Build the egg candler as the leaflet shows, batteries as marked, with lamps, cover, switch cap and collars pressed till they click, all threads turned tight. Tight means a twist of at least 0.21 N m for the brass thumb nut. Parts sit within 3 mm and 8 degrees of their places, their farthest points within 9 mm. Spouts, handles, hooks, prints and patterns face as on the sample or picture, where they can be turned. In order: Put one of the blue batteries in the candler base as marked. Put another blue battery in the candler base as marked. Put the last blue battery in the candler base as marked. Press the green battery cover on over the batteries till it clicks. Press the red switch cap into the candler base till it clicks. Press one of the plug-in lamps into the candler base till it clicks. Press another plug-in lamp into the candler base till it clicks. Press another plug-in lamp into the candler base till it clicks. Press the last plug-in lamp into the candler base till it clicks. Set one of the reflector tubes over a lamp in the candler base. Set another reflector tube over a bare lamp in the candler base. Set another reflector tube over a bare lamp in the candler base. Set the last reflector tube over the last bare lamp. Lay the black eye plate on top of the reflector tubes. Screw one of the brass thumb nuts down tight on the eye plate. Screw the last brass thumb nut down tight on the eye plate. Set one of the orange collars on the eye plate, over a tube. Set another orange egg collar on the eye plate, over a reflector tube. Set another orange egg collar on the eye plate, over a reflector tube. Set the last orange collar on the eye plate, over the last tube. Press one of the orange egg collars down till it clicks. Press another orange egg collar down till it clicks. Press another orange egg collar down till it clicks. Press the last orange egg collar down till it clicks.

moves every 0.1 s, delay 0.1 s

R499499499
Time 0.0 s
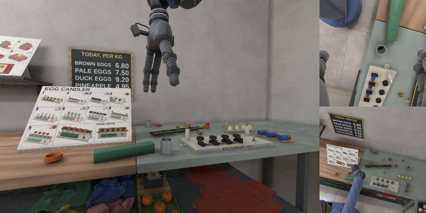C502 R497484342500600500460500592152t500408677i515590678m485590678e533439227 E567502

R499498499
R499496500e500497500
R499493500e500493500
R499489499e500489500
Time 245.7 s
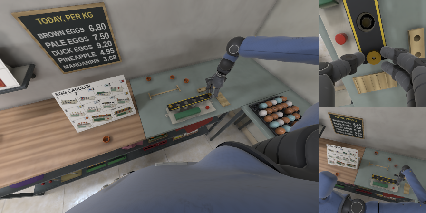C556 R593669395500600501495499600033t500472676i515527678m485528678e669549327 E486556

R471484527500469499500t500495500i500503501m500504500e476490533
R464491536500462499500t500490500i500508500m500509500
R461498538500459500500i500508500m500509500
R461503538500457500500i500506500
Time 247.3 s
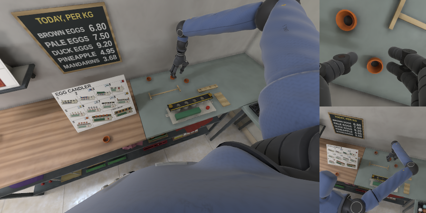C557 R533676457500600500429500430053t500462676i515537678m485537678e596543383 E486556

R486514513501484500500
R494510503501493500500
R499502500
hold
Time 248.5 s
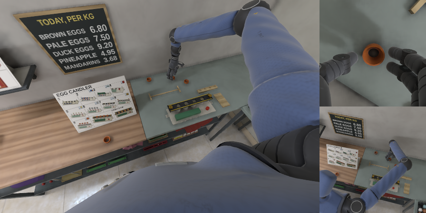C557 R528688462500600500445500416053t500462676i515537678m485537678e588550385 E486556

R500504498t500505500m500495500
Rt500505500i500495500m500495500
R499498499t500503500i500495500m500496500
Rt500501500i500499500m500500501
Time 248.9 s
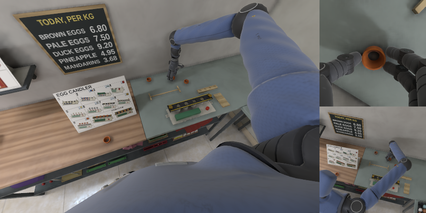C557 R528691461500600500445500416039t500469676i515531678m485530678e588552385 E486556

Rt500504499i500498499m500497499
Rt500509497i500495498m500493498
Rt500507498i500496499m500494498
R500497498t500507498i500496499m500494498
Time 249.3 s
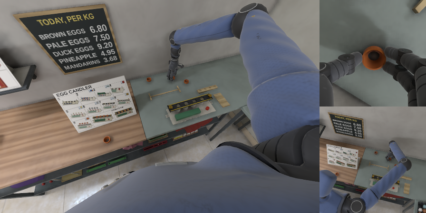C557 R528691462500600500445500416035t500471676i515529677m485529678e588552385 E486556

R500492493500498500500t500508498i500495499m500492498
R500487486500496500500t500509498i500494499
R500483471499492500500i500493499m500491498
R501481457498488500500t500510498
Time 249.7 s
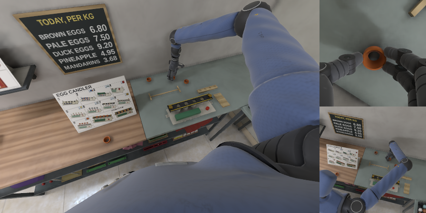C557 R528688458500600500449500414034t500472676i515528677m485529678e593548384 E486556

R502480448498485500500t500511497i500493498m500490498
R502481445497484499500t500512496i500492498m500489497
R502483443497483499500t500513496i500491498
R501484443496484500500e521486490
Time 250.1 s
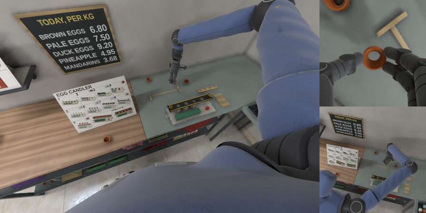C557 R529680437501600498469499405034t500472676i515528677m485528678e605541379 E486556

R502484443496484500500t500512496
R502483442496483500500
R502482443496483500500t500510497i500493498m500490498
R502484443496483500500e515489491
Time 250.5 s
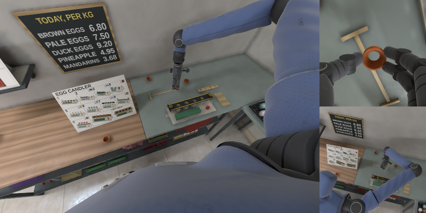C557 R530672413502600495492495400033t500472676i515528678m485528678e615533374 E486556

R501486442496483500500e513489492
R502487443496484500500t500509497m500491497e513492492
R502489442496484501500i500494498e512495492
R501493447496484501500
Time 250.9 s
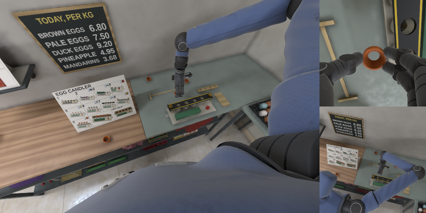C556 R531667390503600492516492402034t500472676i515528678m485528678e621529371 E486556

R501500459497488501500
R501507473497492500500t500512496i500492498m500490497
R500506487
R499502495t500509498i500494499m500492498
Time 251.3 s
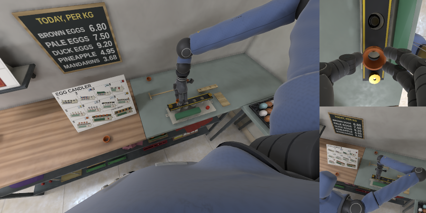C556 R531667376503599490531489406034t500472676i515528677m485528678e622530371 E486556

Rm500491498
hold
Rt500509497m500492498
R499503499t500508497i500495498m500493498
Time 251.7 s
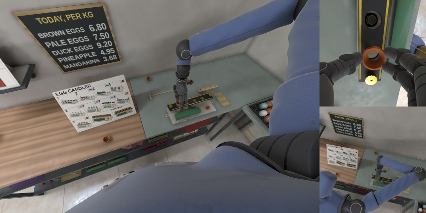C556 R531668374504599489532488406034t500472676i515528678m485528678e622530371 E486556

R498507500499500499500t500507498i500496499
R499508500m500494498
R499505500t500508498i500495499m500492498
R499502499t500509497i500494498
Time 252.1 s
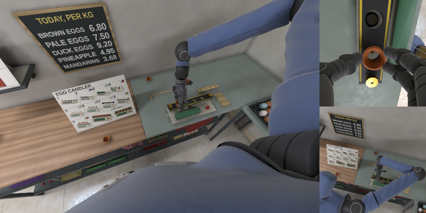C556 R531671375505599487532487406034t500471676i515528678m485528678e620532372 E486556

R499500500501500500500t500510497m500491498
R499500500502500500500
R499501499503500501500i500493499
R500502496507500502500t500510497e516510493
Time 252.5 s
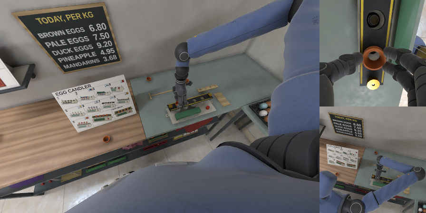C556 R531672375504599489532488406034t500472676i515528677m485528678e620533372 E486556

R501502495510500503500e523519489
R500500496508500503500i500493498e520516490
hold
hold
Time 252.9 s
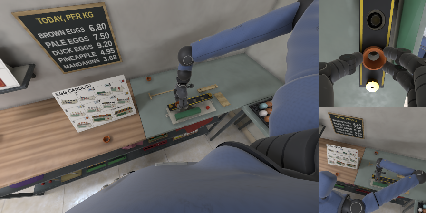C556 R531673374500600500532500405034t500472676i515528678m485528678e626538369 E486556

Rt500508498i500495499m500492498
Rt500506499i500496499m500494499
Rt500502500i500499500m500498500
Rt500499500i500501500m500501500
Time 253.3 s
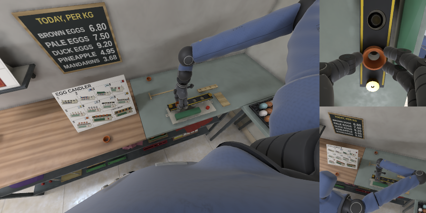C556 R531673374500600500532500405035t500471677i515528678m485529678e626538369 E486556

Rt500498500i500502500m500502500
Rt500497500i500503500m500503500
Rt500496500i500504500m500504500
Rt500496500i500505500m500505500
Rt500497500i500503500m500505500
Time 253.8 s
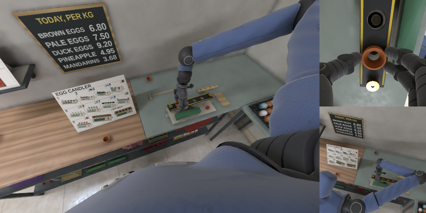C556 R531673374500600500532500405042t500467677i515532678m485532678e626538369 E486556

Rt500498500m500502500
hold
hold
R499497499m500499500
R499495498
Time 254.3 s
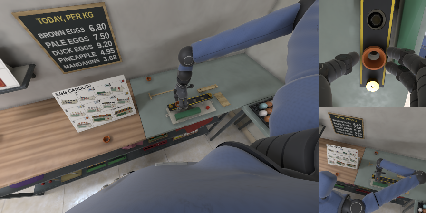C556 R531673374500600500532500405047t500465677i515534678m485535678e626537369 E486556

R496488497
R490481494
R475480487
R460485480t500497500i500503500m500503500e465492519
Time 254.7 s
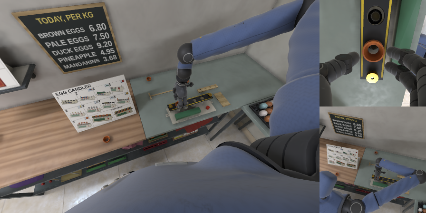C556 R526667372500600500532500405047t500465677i515534678m485534678e623535370 E486556

R450492476e451496525
R449498475t500497500i500503500e449501524
R450503475e448506522
R450505475e446508520
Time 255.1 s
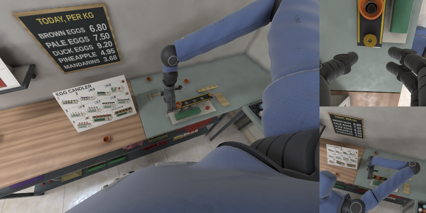C556 R506666362501600500532499405053t500462677i515537678m485537678e600534381 E486556

R449506475e445509518
R449507474e443513515
R448507475e441514512
R449507475e442513509
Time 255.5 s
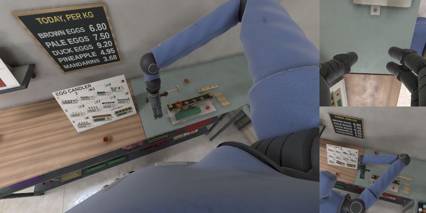C556 R485669352501600500532499405053t500461677i515537678m485537678e574537388 E486556

R449508474e444512507
R449507475e444511504
R449508474
R449508475501499501500
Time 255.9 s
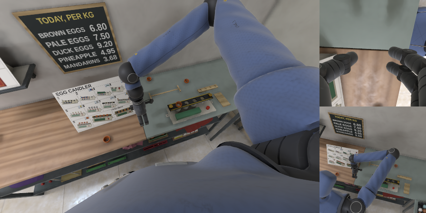C556 R466673343501600499532499405053t500461677i515537678m485537678e554541390 E486556

R450507475
R450507474e446511493
R449508474
R449508475
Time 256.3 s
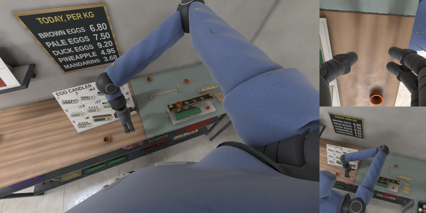C556 R442676331500600500533500405053t500461677i515537678m485537678e522547387 E486556

R450507475
R450507475
R450507476e452511482
R453507477e455510481
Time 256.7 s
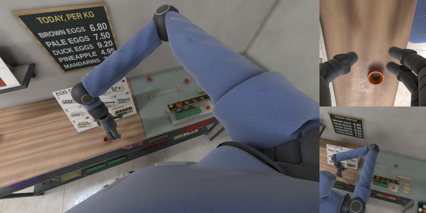C556 R421680321501600500533499405053t500461677i515537678m485537678e501553380 E486556

R463506481e467507485
R474504486
R487500493
hold
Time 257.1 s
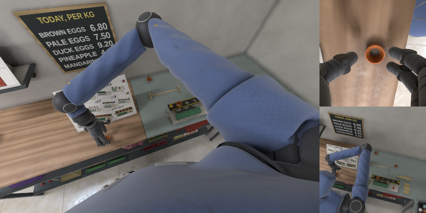C556 R410682315501600500533500405053t500461677i515537678m485537678e489555375 E486556

R501499500
hold
hold
hold
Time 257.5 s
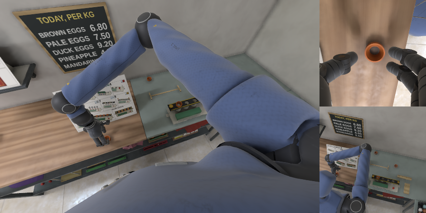C556 R410682315500600500533500405053t500461677i515537678m485537678e489555375 E486556

hold
R500500498
hold
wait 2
R501506499
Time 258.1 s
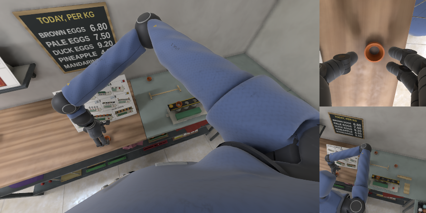C556 R410682315500600500533500405053t500461677i515537678m485537678e489555375 E486556

R501512499
R501514498
R500513499t500504500i500496500m500495500
R500509499t500505500i500490500
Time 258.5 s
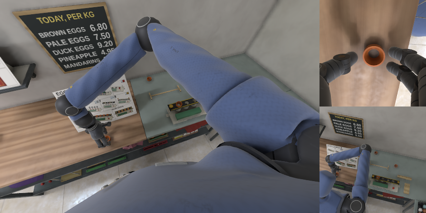C556 R410687315500600500533500405053t500461677i515537678m485537678e489559374 E486556

R500504499t500505500i500495500m500494500
Rt500505500i500495500m500495500
R500500499t500505500i500497500m500495500
Rt500503499m500498499
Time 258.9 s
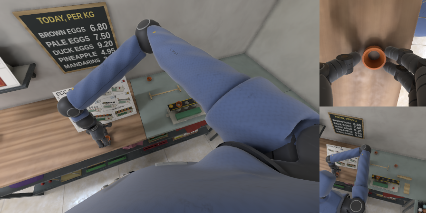C556 R410689315500600500533500405040t500468677i515530678m485530678e489561374 E486556

Rt500507498i500494499m500494499
Rt500512496i500490497m500491497
Rt500515496i500488497m500488497
R501497499t500514496
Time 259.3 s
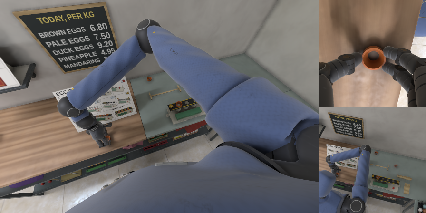C556 R410689315500600500533500405034t500471676i515527678m485528678e489561374 E486556

R503489500t500514496i500488497m500489497
R508480503
R521474510
R535473516499500500500
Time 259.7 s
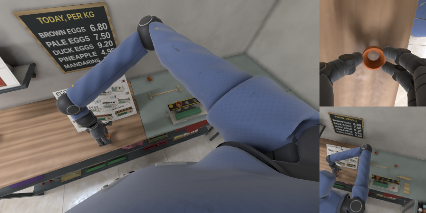C556 R415682317500600500533500405033t500471676i515527678m485528678e494556377 E486556

R544478520
R548482522e551483520
R549487522498500499500
R548489521
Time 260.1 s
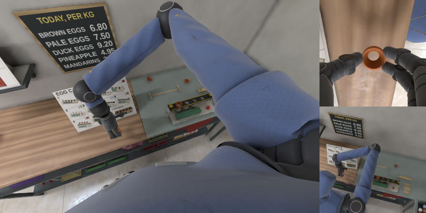C556 R434675326499600498533499406033t500471676i515527678m485528678e515549385 E486556

R549491522e557490513
R549491522499500499500e557488510
R550492522498500498500e559490508
R549492522e558490505
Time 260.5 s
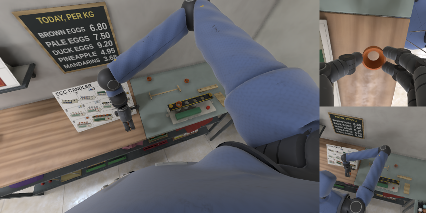C556 R455671336500600497533497406033t500471676i515527678m485528678e540544390 E486556

R548492522499500499500e559491502
R548492522499501499500e563492500
R549491523e564490497
R549492522499500499500e560490493
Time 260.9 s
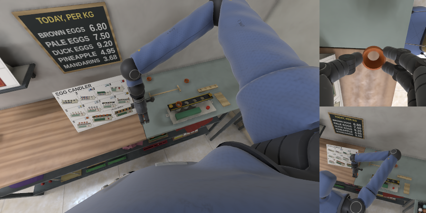C556 R476668346501600495532495405033t500471676i515527678m485528678e565540389 E486556

R548492521498500499500e559490490
R549492522
R549492523499500499500
R549492522499500498500
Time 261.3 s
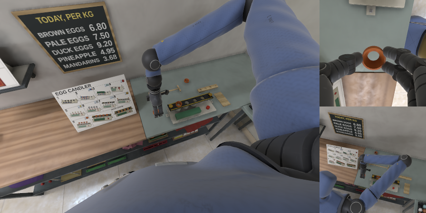C556 R497665356501600493532493406033t500471676i515527678m485528678e591535384 E486556

R548491522499500498500e554492481
R549492522499500499500e554491478
R549492522499500499500e554493476
R548493523499500499500e551496475
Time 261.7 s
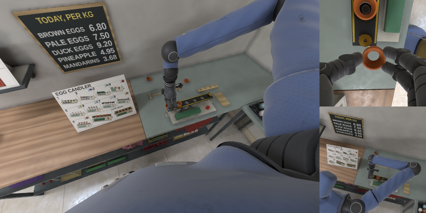C556 R518662366502600491532491406033t500471676i515527678m485528678e614532375 E486556

R549496522e547499474
R549497523499500499500e543499474
R546502521499500499500
R543508520
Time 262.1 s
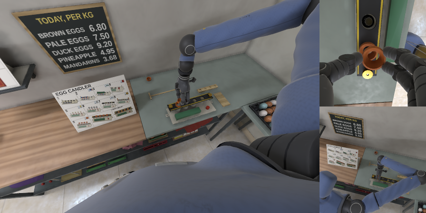C556 R538662376502599489532489406033t500471676i515527678m485528678e632532364 E486556

R530514513500500499500
R516515507
R505510502
hold
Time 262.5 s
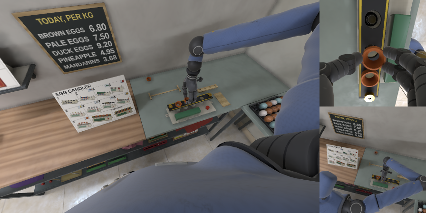C556 R547668380503599489532488406033t500471676i515527678m485528678e637536361 E486556

hold
hold
R500499499
hold
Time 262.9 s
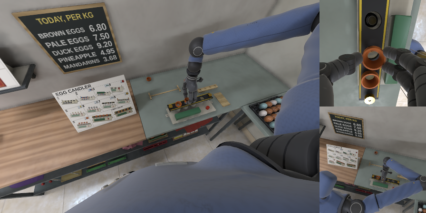C556 R547668380503599489532489406033t500471676i515527678m485528678e638536361 E486556

R499501499500500499500
R497506499499500498500
R497508499499500498500
R498506499e494501504
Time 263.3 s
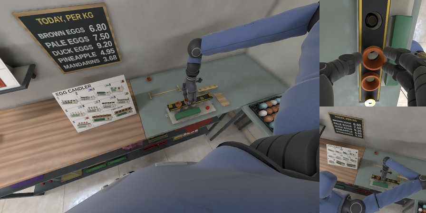C556 R547671380505599488532487406033t500471676i515527678m485528678e635537363 E486556

R500503499
R499500500
R499500500
R499501500502500500500
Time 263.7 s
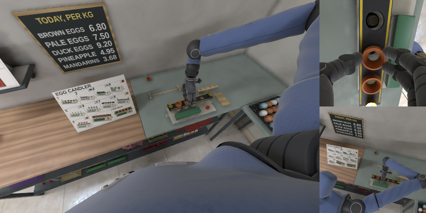C556 R547672381505599488532487406033t500471676i515527678m485528678e634536364 E486556

R499502498505500501500
R500502495509500503500
R501501495509500503500
R500499497505500502500t500512496i500488496
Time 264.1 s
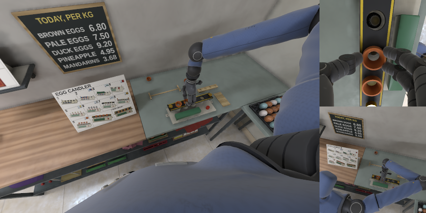C556 R547673380502600498532497405033t500472676i515527678m485528678e639538360 E486556

R499499498t500512497m500490498
hold
R499499499
Rt500506499i500494499m500495499
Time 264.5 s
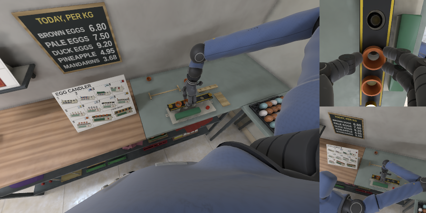C556 R547673380502600499532499405033t500471676i515527678m485527678e639538360 E486556

Rt500500499i500500501m500500499
Rt500499500i500502500m500502500
Rt500498500i500503500m500503500
Rt500497500i500504499m500504500
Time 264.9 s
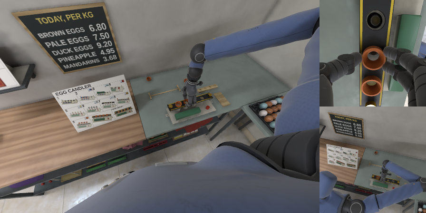C556 R547673380502600499532499405037t500469676i515529678m485529678e639538360 E486556

Rt500496500i500504500m500504500
hold
Ri500503500
Rt500499500m500501500
R499497499
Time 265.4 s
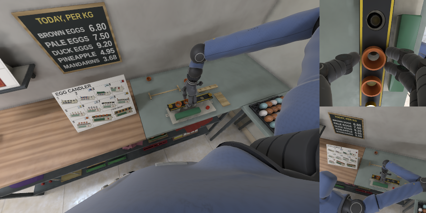C556 R547673380502600499532499405046t500465676i515533678m485533678e639538360 E486556

R498491500t500499500m500501500
R497482501
R490477508501503500500
R478476520501508500500e484487511
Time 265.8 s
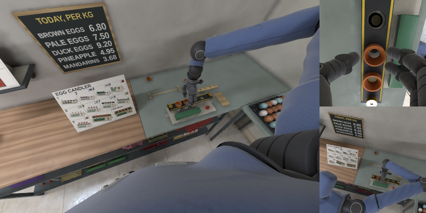C556 R545667381501600500530499405047t500465676i515534678m485534678e639535360 E486556

R468483531501512500500t500497500i500503500m500503500e471489520
R463492537501514500500e464496524
R462501538501514500500e463503524
R461505539502515501500e462505523
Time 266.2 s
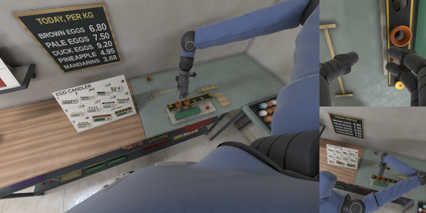C556 R531664396501600500512500401052t500462676i515536678m485536678e625533369 E486556

R462508538502515501500
R461509538502515501500
R462510537502514501500
R461511538502514501500
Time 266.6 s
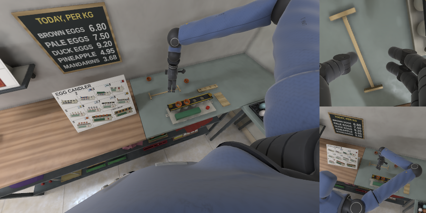C557 R515668413500600501490501401053t500462676i515537678m485537678e607537378 E486556

R462511538502514501500e461512516
R462511539503515501500
R462510538503515501500
R462510537502515501500
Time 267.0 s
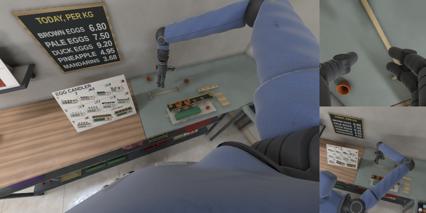C557 R499673429500600503469502405053t500462676i515537678m485537678e589542385 E486556

R462511538502514502500
R462511539503514502500e455517509
R463511537503514501500
R463509537502514501500
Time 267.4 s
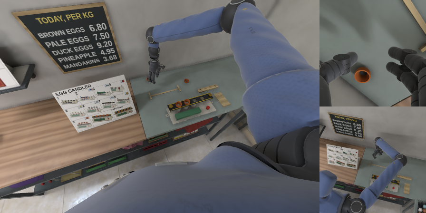C557 R483679446498600504450503414053t500462676i515537678m485537678e570549389 E486556

R469509531502512501500
R477506524502509501500
R486503513502505501500
R494500505
